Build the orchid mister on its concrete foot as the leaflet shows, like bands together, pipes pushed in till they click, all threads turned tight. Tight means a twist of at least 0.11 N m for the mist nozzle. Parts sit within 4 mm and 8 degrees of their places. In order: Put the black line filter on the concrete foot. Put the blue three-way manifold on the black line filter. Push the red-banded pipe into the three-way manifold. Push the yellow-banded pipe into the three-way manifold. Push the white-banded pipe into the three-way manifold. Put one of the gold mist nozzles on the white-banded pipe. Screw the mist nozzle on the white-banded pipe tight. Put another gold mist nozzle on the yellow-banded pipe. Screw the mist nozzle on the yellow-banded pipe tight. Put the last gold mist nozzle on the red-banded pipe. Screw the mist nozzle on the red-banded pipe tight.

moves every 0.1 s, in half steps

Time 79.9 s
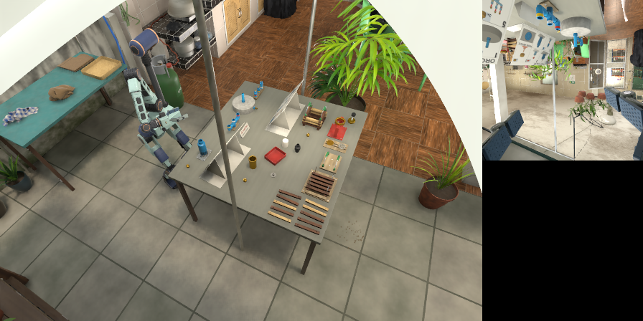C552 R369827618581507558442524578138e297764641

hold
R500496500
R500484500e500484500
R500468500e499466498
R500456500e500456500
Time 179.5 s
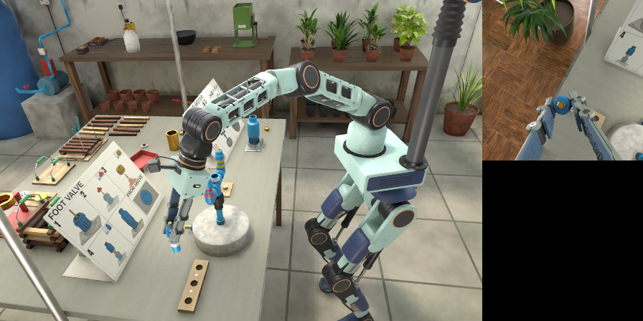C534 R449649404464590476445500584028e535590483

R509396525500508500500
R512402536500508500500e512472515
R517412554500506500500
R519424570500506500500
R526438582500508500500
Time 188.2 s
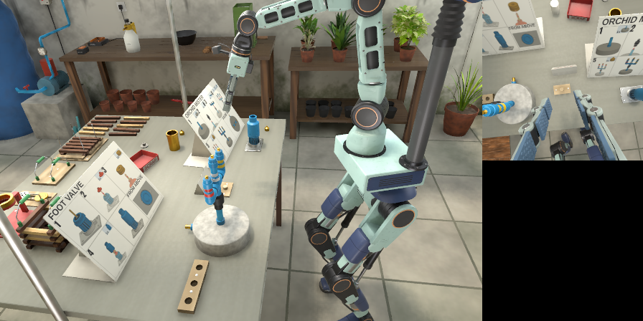C534 R480629540469595504504497600045e588548526

R519500602506514498500
R524498603506514498500
R527498600504516499500
R533500601504516499503
R540500601504514499500
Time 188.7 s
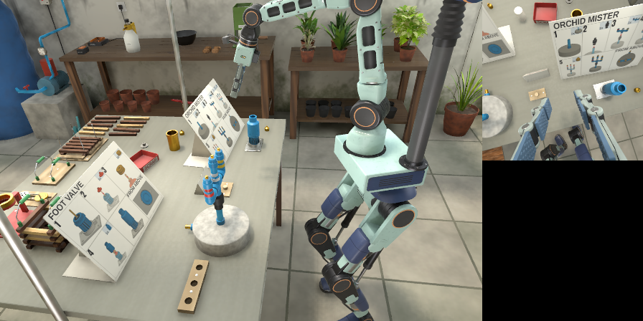C534 R488629568471595511517494598048e589548529

R545500598506514498500
R548500593506516498500
R552500592504516499500
R557502590503516497500
R560504585503518497500
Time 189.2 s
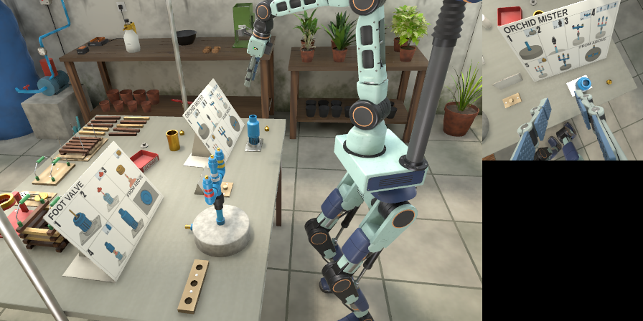C534 R502629594475595518531490594048e590548531

R556508586504518499500
R552510592504518499500
R540514595502518499500
R535520598502520501500
R531526599504520501500e484510548
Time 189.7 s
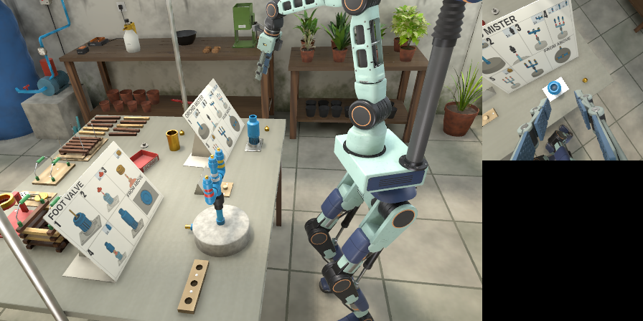C534 R513633617478595523546489588048e588549538

R530532596504520501500e484514550
R529542592503520503500
R524550589503520503500
R524562581503522503500
R521574569502520506500
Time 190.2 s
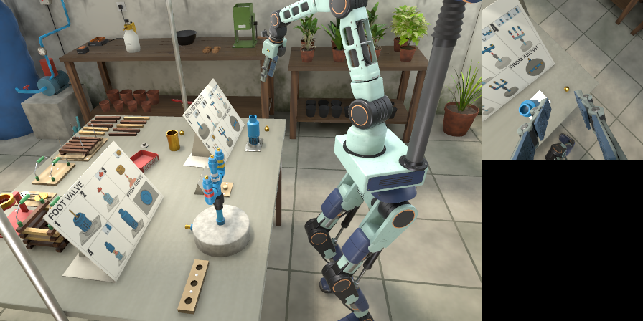C534 R521647644481594529564489576048e582555552

R517586554502520506500
R513594540499520504500
R506602521499518504500
R503604510500516506500
R500604500498514507500
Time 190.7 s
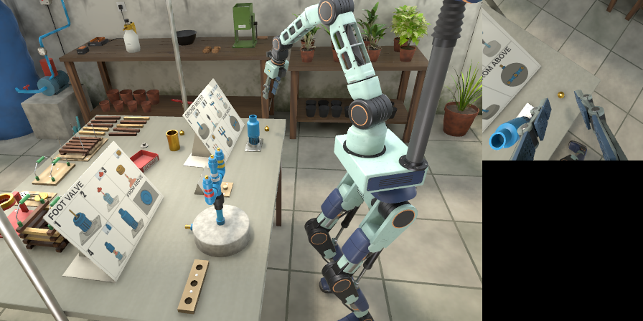C534 R524674652482593531576494564048e575562565

R499604498494514508500
R500602500493514506500
R500598500497512503500
R499586498499510502500
R499568498498510501500
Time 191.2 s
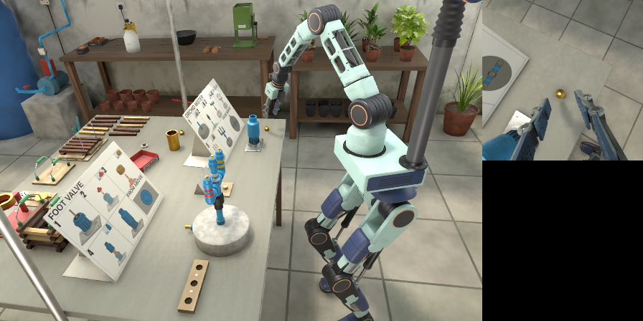C534 R524701652482594529584500555048e568573576

R500548500500508500500
R500534500500506500500
R501518498
R500506500
hold
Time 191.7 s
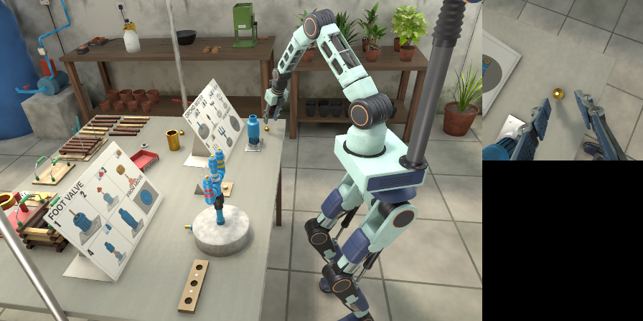C534 R524707651483594529586500552048e565577579

hold
R492520500
R482538503
R481546505
R485540506
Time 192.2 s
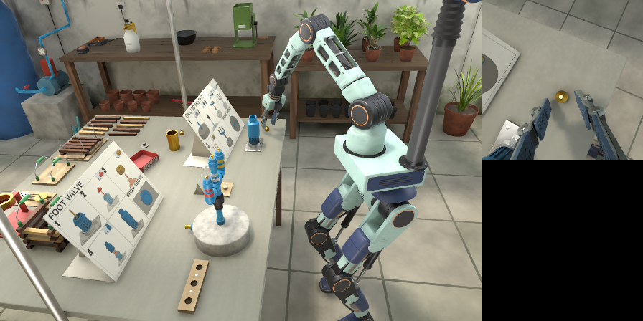C534 R520715652483594529586500552048e561582581

R491532506
R496524507
R497516505
R499512502500498500500
hold
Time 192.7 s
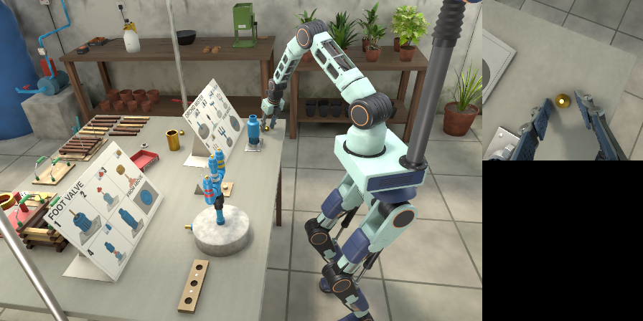C534 R519720653483594529585500552048e559587584

hold
hold
R500500500500500500472
hold
hold
hold
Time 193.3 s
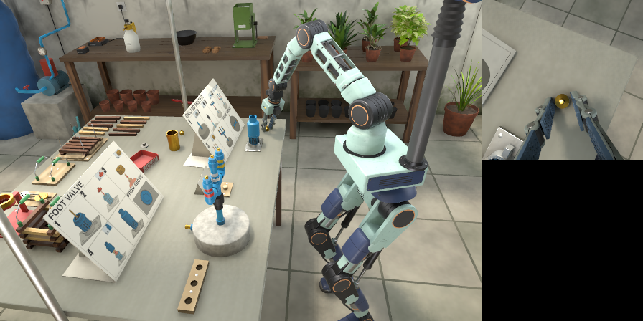C534 R519720654483594529585500553033e560587584

hold
hold
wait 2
R500468500
R500436500
R500410500500498500500
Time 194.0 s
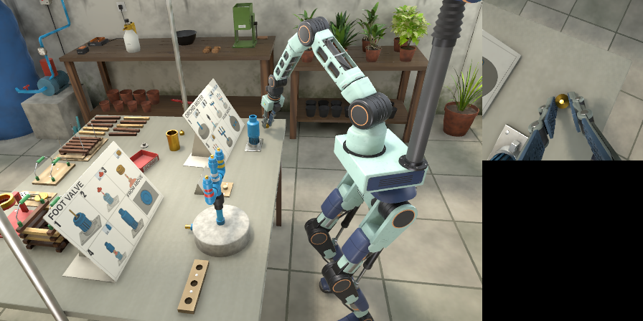C534 R519715654482594529585500553024e561583582

R500400500500496500500
R500394500500492500500
R502392499500488500500
R500394500498484501500
R498392499498482501500
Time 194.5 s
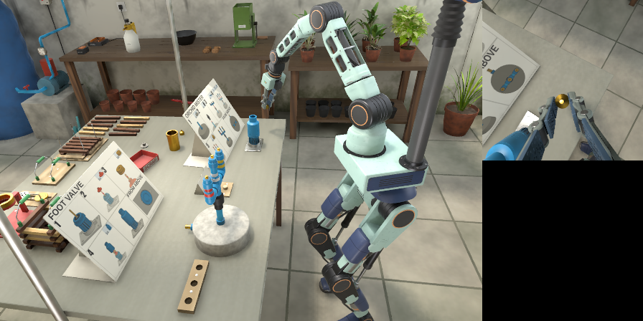C534 R519684653480594527580500560024e570569572

R500394500499484498500
R499396498500484500500
R496394493500484500500
R494396485500482500500
R489400468500480500500
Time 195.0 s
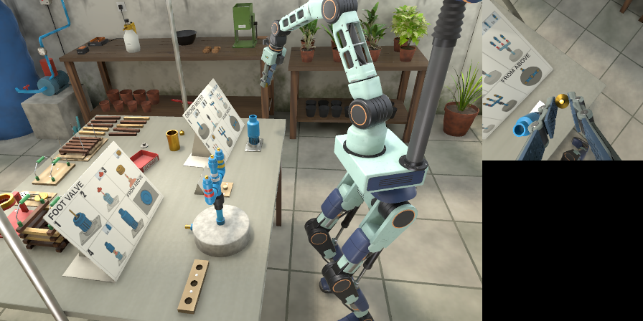C534 R519655652476594524569499572024e578560564

R487412452498478501500
R482422434500478500500
R477432423500478500500
R474444412500478500500
R475458407498478499500
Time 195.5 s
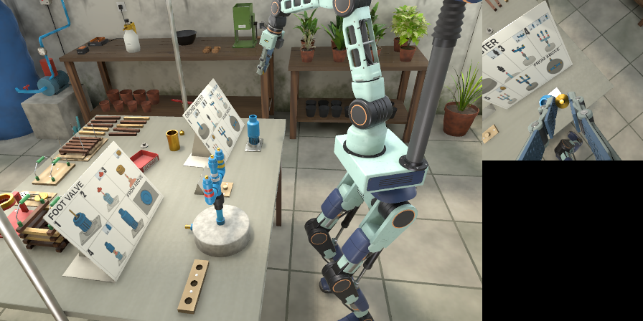C534 R514634633471594519552499585024e585553550

R472468404498478499500
R471472400498480501500
R472478398498482501500
R470482398500480500500
R463488402499480498500
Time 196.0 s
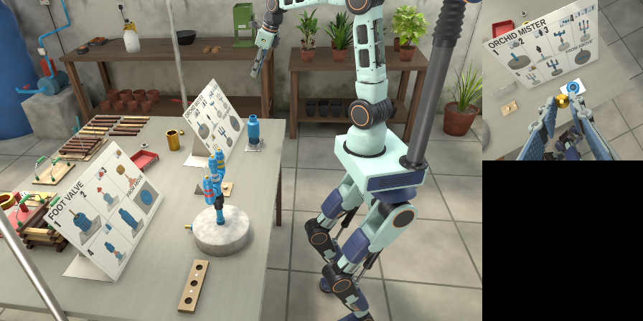C534 R506627605468594513535499594024e590549535

R456492404498482499500
R448496406498484501500
R444498407498482501500
R446498409498484501500
R450498406498484501500
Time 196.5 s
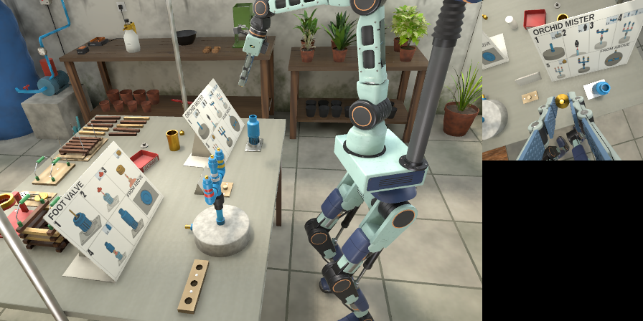C534 R492626579468594507520499598024e590548530

R456500404501484502500
R461500403501484502500
R465500402498486501500
R468500397498484501500
R474500397500484500500
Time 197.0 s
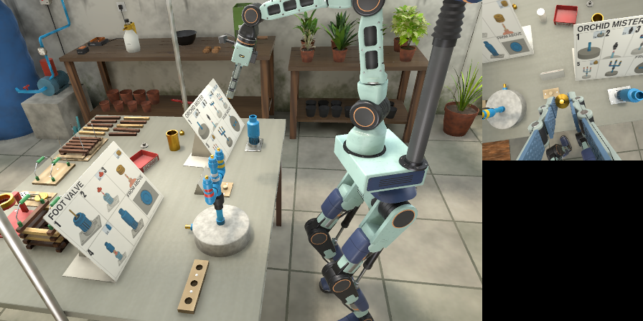C534 R483626555467594503507499600024e589548527

R480498396500486500500
R486500394498484501500
R490500395498484501500
R494500394498484501500
R498500393500484500500
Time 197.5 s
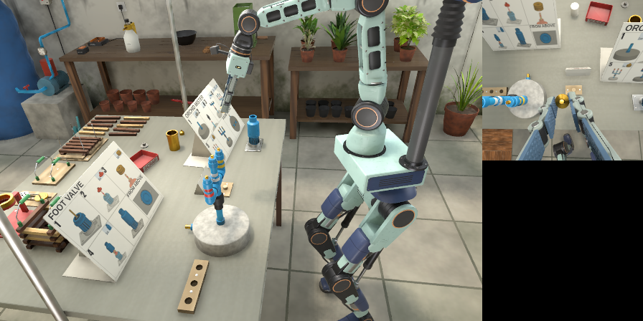C534 R478626522466594497490499599024e589548524

R502500394500484500500
R502500392498482501500
R490500395498482501500e471504508
R478500396499484498500
R472500404499486498500
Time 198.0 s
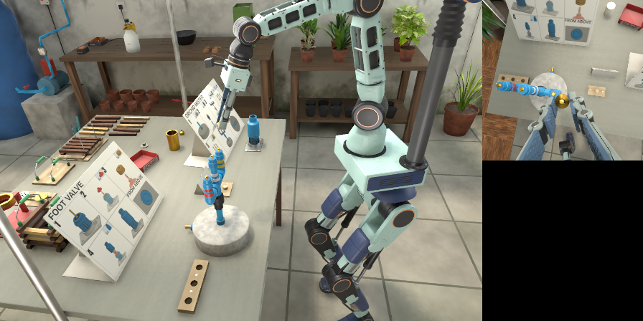C534 R476626493468594493475499597024e582549525

R474500403498484501500
R478500419499486502500
R483500436499490502500
R487500452498492501500
R491500467498494501500
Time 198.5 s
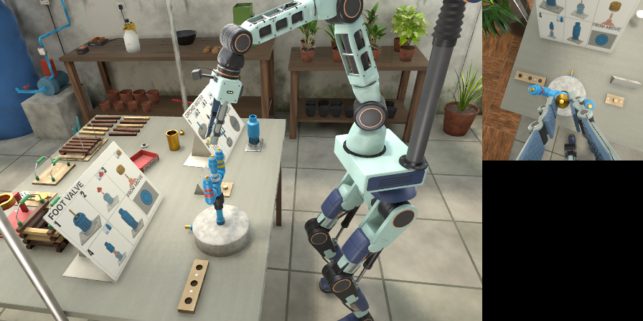C534 R471626474469594489465499594024e569553524

R496500485
R499500496
hold
hold
R501516502500500500490
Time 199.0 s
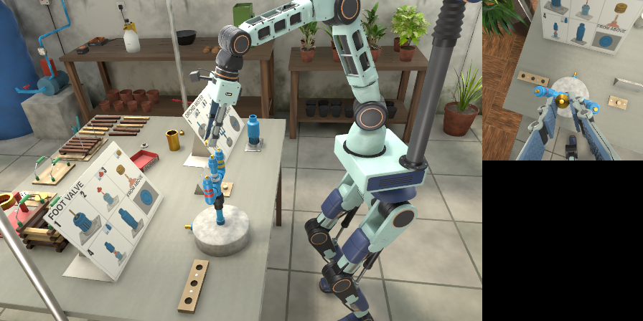C534 R470626471469594488463500593024e568553523

R502532501
R500536500
R500530500
R502524499
R502518499
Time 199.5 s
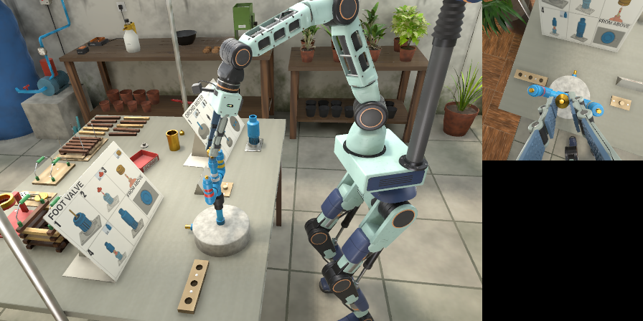C534 R471635471469594488463500593023e567554524

R500512500
R500508500
R501506502
R499504502
hold
hold
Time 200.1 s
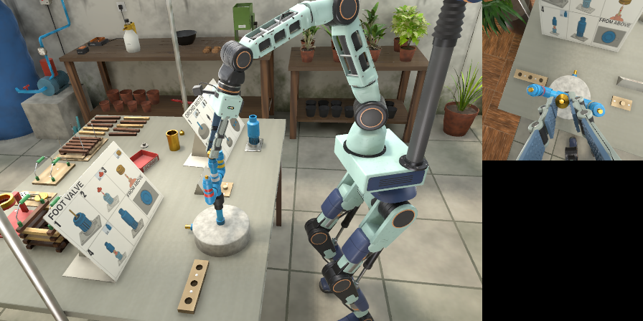C534 R471636471468594488463500593023e567554524

R500504500500514500500
R500504500500532500500
R499506498502546499500
R499506498501556498500
R499506498499564498500
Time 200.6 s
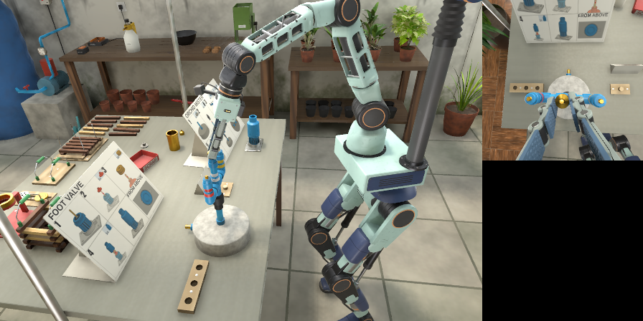C534 R471636470466594499494499600023e566554519

R499506498500568500500
R499506496502568499500
R497506497502570499500
R498508499499568498500
R498508499500564500500e459528470
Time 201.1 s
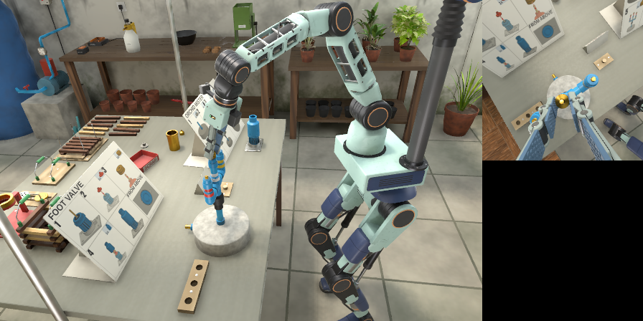C534 R471636469472594519555499584023e559559509

R498508499500560500500
R498508499499550498513
R498508499499530498500
hold
hold
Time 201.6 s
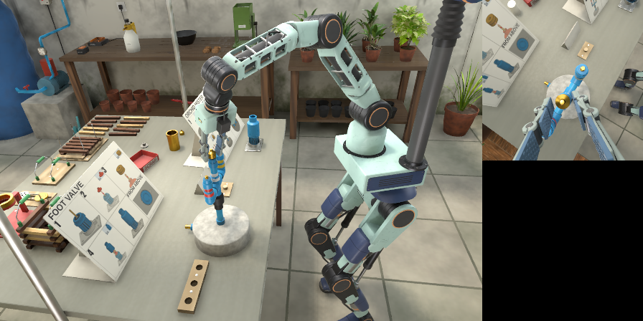C534 R470637469481594528581499559037e552564504

R501498502498500501500
R499500502490500492500
R497500503479500485500
R495500505474500482500
R497500505474500482500
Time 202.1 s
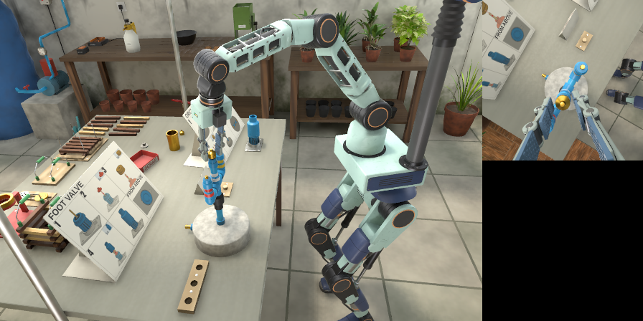C534 R470637469488598518581499559037e550565508

R497500503474500482500
R497500503477500485500
R499500502487500491500
hold
hold
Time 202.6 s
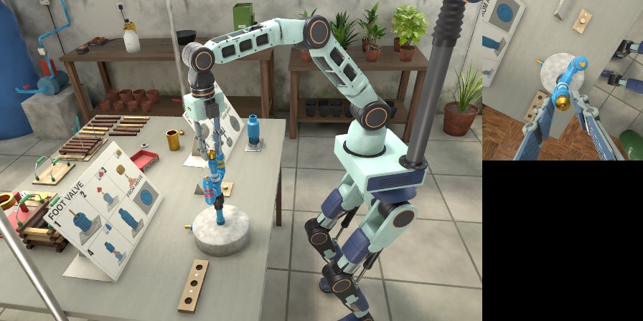C534 R469637470501600500581499559037e546567513

hold
R500500500500454500497
R500500500500408500500
R499500502500392500500
R500500500500392500500e487508520
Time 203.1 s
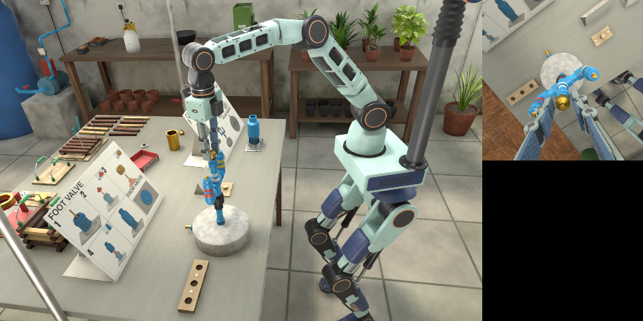C534 R469637470500600500537499593034e544568515

R500502500500392500500
R501502502500392500500
R500500500499392498500
R500500500499392498500
R500502500500390500500
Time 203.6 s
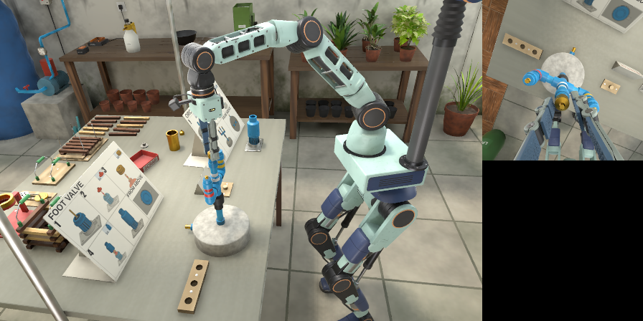C534 R469637470501600500448500586034e541570519

R502500499498390501500e487512520
R502500499500392500500
R498502501500392500500
R499500498500392500500
R500500500500392500500e484516519
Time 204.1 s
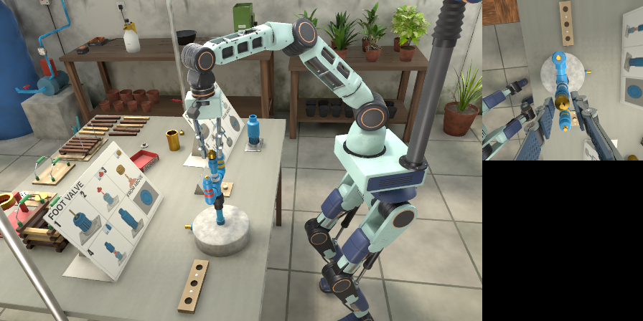C534 R469637470500600500401500488034e538573524

R500500500500392500500
R499502502499392498500
R500500500499390498500
R500500500500392500500
R500500500498392501500e486518516
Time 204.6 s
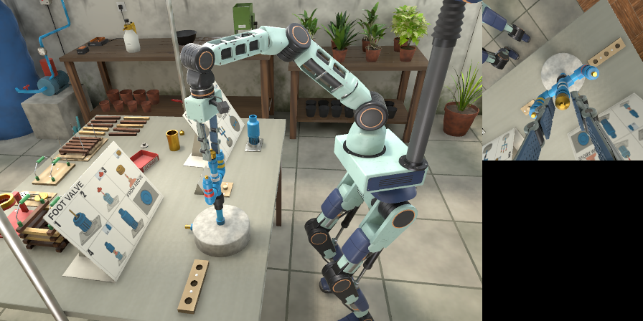C534 R469637470500600501460501408034e534577528

R502502499498390501500
R500502500500392500500
R500500500500400500500
R500500500499438498500
R500500500500478500500
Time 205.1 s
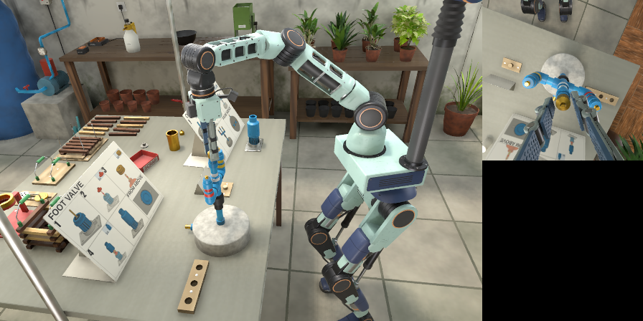C534 R469637470501600500546500411034e531582530

hold
R502500499500500500467
R500500500
hold
hold
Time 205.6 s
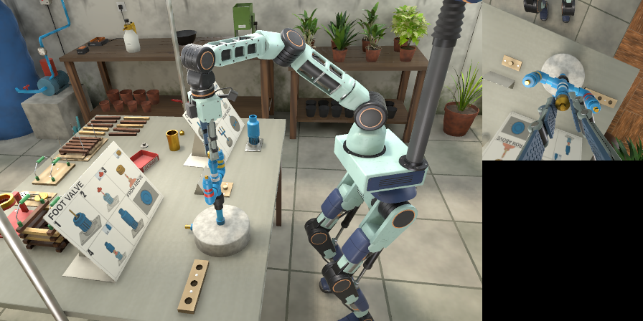C534 R469637470501600500548500412024e531582530

hold
hold
R500500500500508500500e497504503
R500500500500546500500e502498499
R498500501500584500500
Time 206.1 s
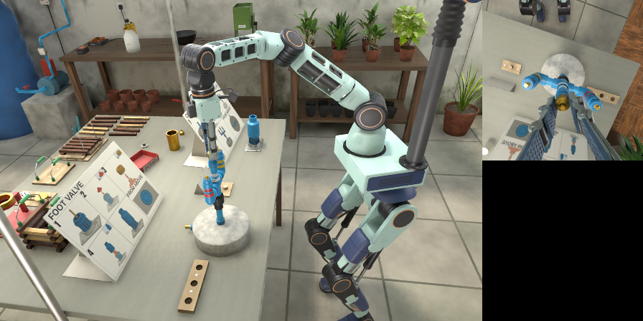C534 R469637470501600500534500406023e531582530

R500500500500602500500
R500500500502606501500
R498500501502604501500e512484491
R499500502500606500500
R499500502500604500500
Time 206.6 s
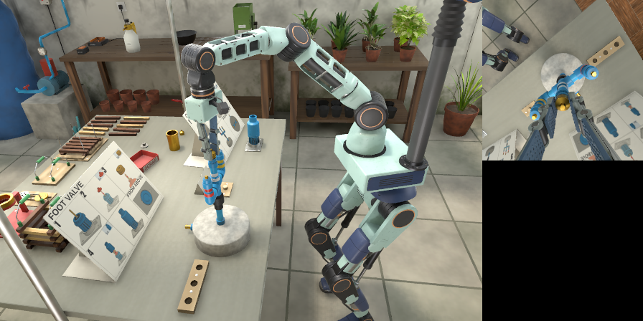C534 R469637470501600500440500420023e535577528

R500500500502604499500
R498500501502604499500
R499498502502604499500
R501498502502604499500e511490489
R501498502502604499500
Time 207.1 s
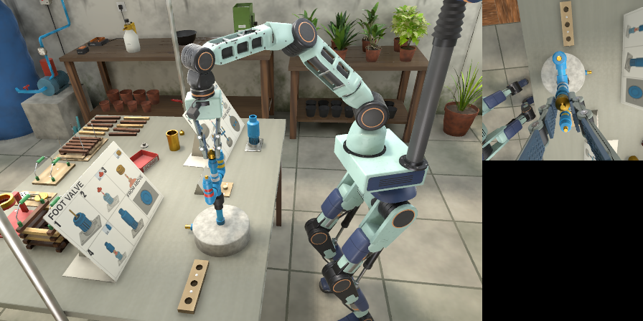C534 R469637470501600500400501498023e538573523

R501498502500604500500
R500498500500606500500
R500498500502606499500
R498498501502606499500
R501498502501604502500e508492490
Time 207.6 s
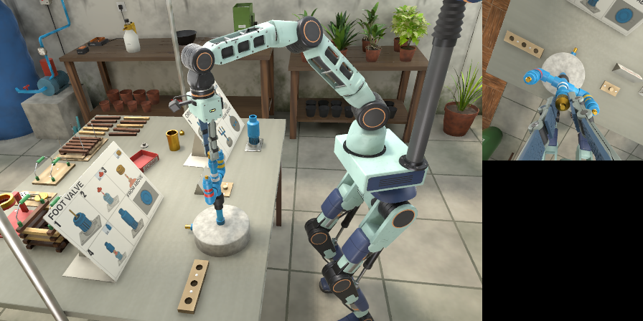C534 R469637470501600500453500589023e542570518

R501498502501604502500
R501498502500604500500
R500498500502606499500
R500498500502606499500
R500498500500604500500
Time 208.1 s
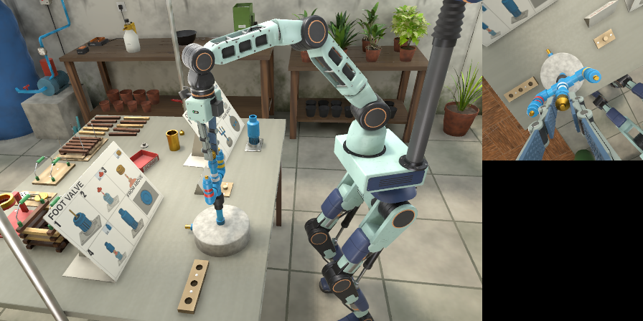C534 R469637470501600500541499591023e545568515

R500498500500604500500
R500498500502604499500
R500498500502606499500e505498488
R500498500500604500500
R500498500500606500500
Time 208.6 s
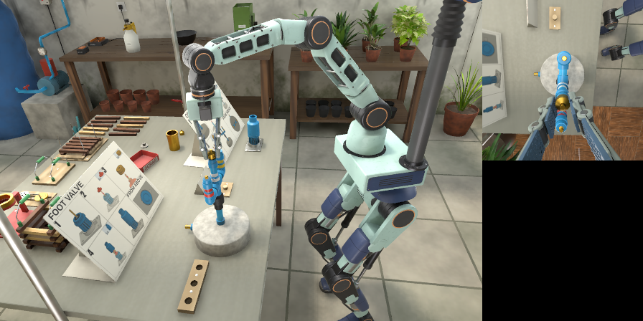C534 R469638470501600500600499504023e547566511

R500498500502604499500
R500498500502604499500
R498498501501598502500
R498498501501562502500
hold
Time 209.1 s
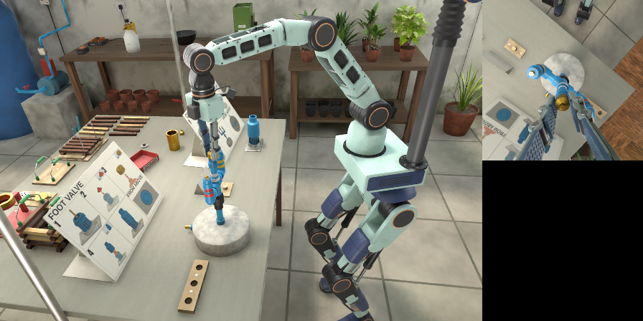C534 R469638470501600500568500427023e549566506

hold
hold
R498496501500500500511
hold
hold
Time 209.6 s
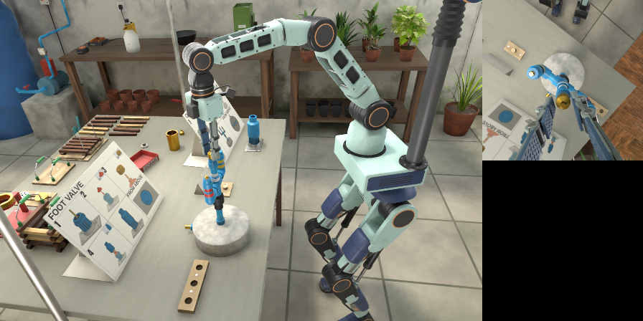C534 R469637470501600500567500426032e549566506

hold
R502502499500476500500
R502502499500432500500
R500500500500404500500e491502521
R500500500500396500500
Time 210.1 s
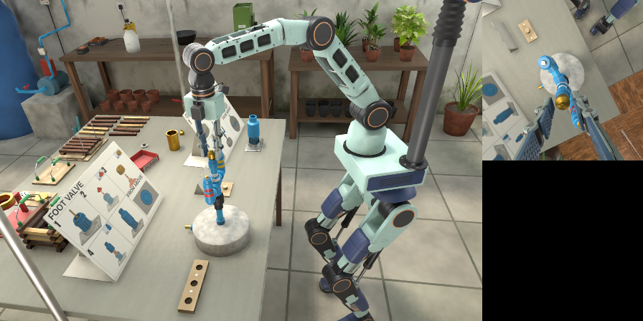C534 R469637470500600501595500470035e548566509

R499500502500396500500
R500502500500394500500
R500502500500396500500
R502500499499396498500
R500500500499394498500
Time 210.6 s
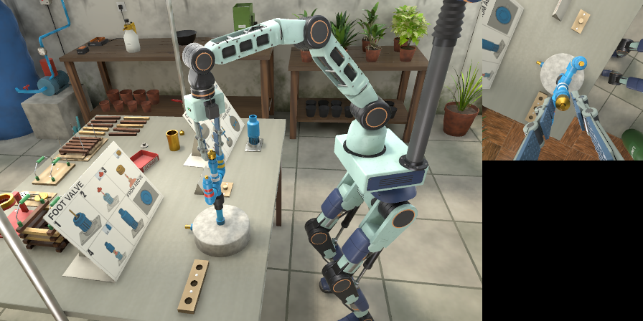C534 R469637470500600501582499557035e546567512

R500500500498394501500e489508520
R500500500498396501500
R501500502500396500500
R500500500500396500500
R499502498500394500500
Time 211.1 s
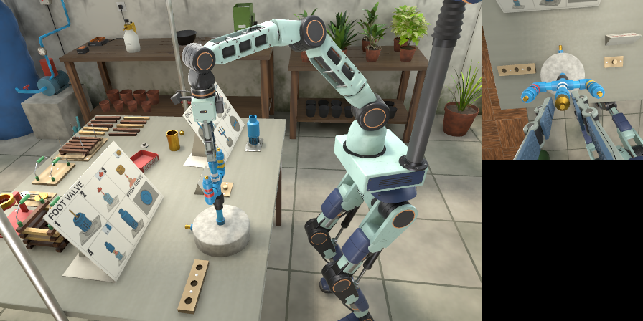C534 R469637470500600500487500599035e543569517

R500500500500394500500e484510519
R500500500500394500500
R501500502500396500500
R500500500500398500500
R499502498499394498500
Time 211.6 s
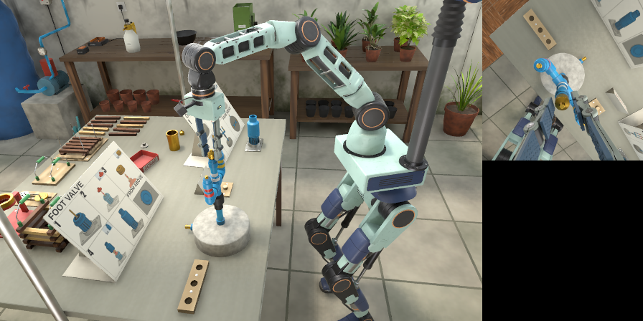C534 R469637470500600500409500541035e540571521

R500502500499396498500
R500500500500398500500e486514518
R502500499500396500500
R500500500500394500500
R500500500498396501500
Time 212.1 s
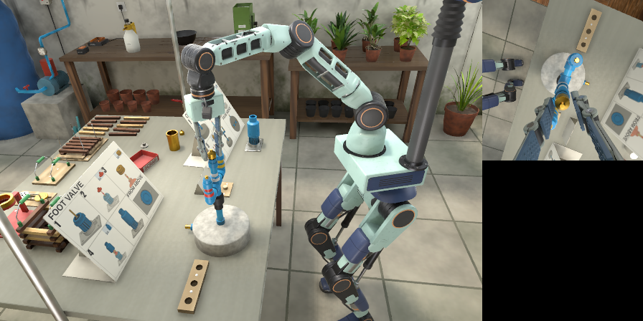C534 R469637470501600501411501455035e536575525

R500500500498394501500
R500502500500394500500e483520515
R500502500500396500500
R500500500500396500500
R501500502500394500500
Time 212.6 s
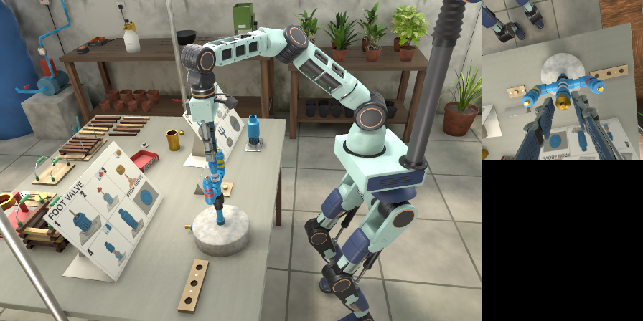C534 R469637470500600501501501400035e533579529

R500500500500396500500e482522511
R500500500499420498500
R500500500499462498500
hold
hold
R500502500500500500466
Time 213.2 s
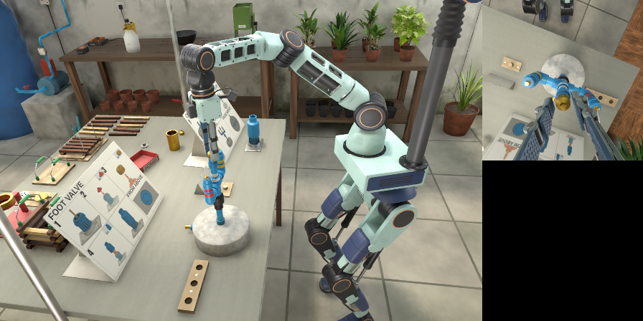C534 R469637470501600500546500411035e530583531

hold
hold
hold
hold
hold
